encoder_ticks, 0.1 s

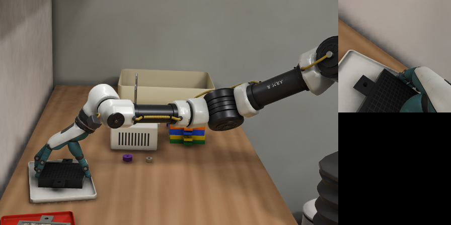R joints 24 54 67 36 -60 26, 479 -680 21, 3 2 -100, 76 -65 1, 96, tips 15 -19 120, 21 108 123, 4 106 125, -13 105 121, -28 101 104. Torso joints 297. Base. Camera 1219 470 623, -66 -68 -30, -73 68 5
2320,2665,2813,2463,1361,2342,96,15,-19,120,21,108,123,4,106,125,-13,105,121,-28,101,104,297,0,0,2048

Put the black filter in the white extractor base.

2320,2664,2811,2462,1361,2341,92,16,12,125,20,91,127,4,100,125,-12,101,122,-28,102,104,297,0,0,2048
